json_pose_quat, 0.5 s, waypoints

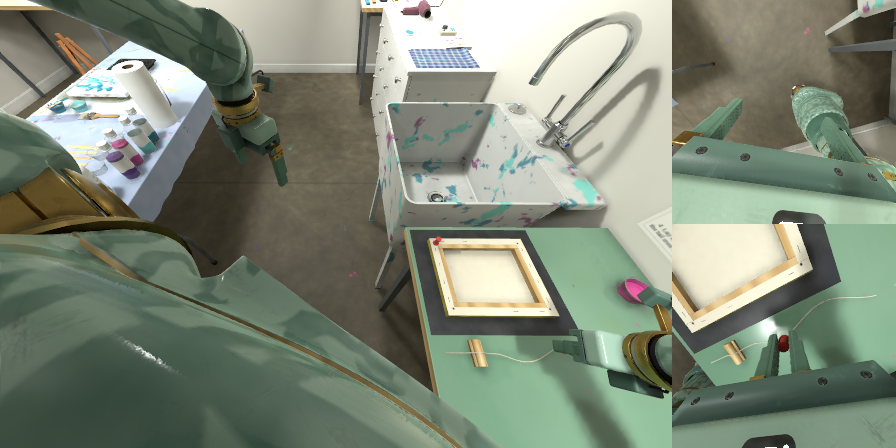R 387 -292 92, 18 5 -98, 36 -93 2, 15. L 325 378 226, 0 0 -100, 0 -100 0, 110. Base. Head 35 57. Camera 116 40 561, 45 31 -84, 57 -82 0
{"right": {"position": [0.387, -0.292, 0.092], "rotation": [0.008, -0.978, -0.186, -0.091], "gripper": 0.015}, "left": {"position": [0.325, 0.378, 0.226], "rotation": [0.001, -1.000, 0.000, -0.001], "gripper": 0.110}, "base": [0.000, 0.000, 0.000], "head": [0.603, 0.990]}

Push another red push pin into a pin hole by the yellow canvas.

{"right": {"position": [0.373, -0.173, 0.070], "rotation": [0.026, -0.936, -0.342, -0.084], "gripper": 0.000}, "left": {"position": [0.326, 0.379, 0.226], "rotation": [0.000, -1.000, 0.000, 0.000]}, "base": [0.000, 0.000, 0.001]}
